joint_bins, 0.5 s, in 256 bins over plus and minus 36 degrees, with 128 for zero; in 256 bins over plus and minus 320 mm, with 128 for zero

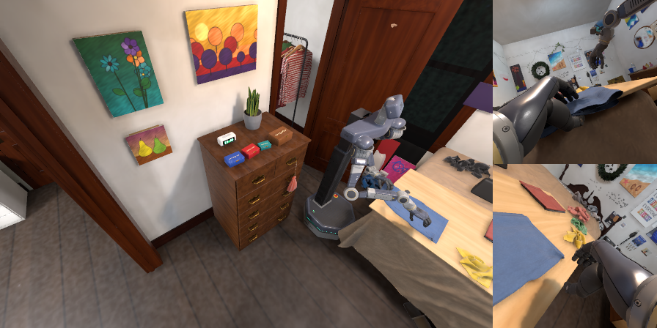R joints 44 41 -75 92 26 -48 17, 585 -95 139, 28 12 -95, 88 37 31, 50, tips 15 14 124, 21 79 125, 4 79 125, -12 80 122, -27 82 109. L joints -23 -42 4 82 -2 55 18, 291 119 22, 72 -46 -52, -57 3 -82, 38, tips 15 -22 124, 21 -74 126, 4 -77 125, -13 -74 121, -28 -76 110. Torso joints 603. Base. Camera 522 -1469 1380, -60 40 -69, 56 83 0

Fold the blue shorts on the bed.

128 128 128 128 128 128 128 132 128 128 128 128 128 128 128 128 128 128 128 128 128 128 128 129 126 126 129 128 129 127 67 128 127 128 128 131 128 128 131 128 128 129 128 128 130 128 128 128 128 128
